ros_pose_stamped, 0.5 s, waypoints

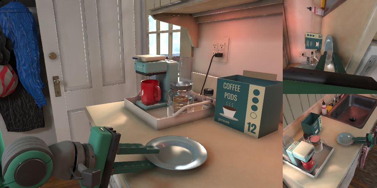R 303 577 30, -16 93 -33, 5 -32 -95, 28. Camera 700 381 318, -88 39 -27, 41 91 -3
pose: {position: {x: 0.3025, y: 0.5767, z: 0.0303}, orientation: {x: -0.811, y: -0.070, z: 0.051, w: 0.578}}
gripper: {position: 0.0279}

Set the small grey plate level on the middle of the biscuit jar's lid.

pose: {position: {x: 0.3017, y: 0.5815, z: 0.0305}, orientation: {x: -0.811, y: -0.069, z: 0.051, w: 0.579}}
gripper: {position: 0.0000}
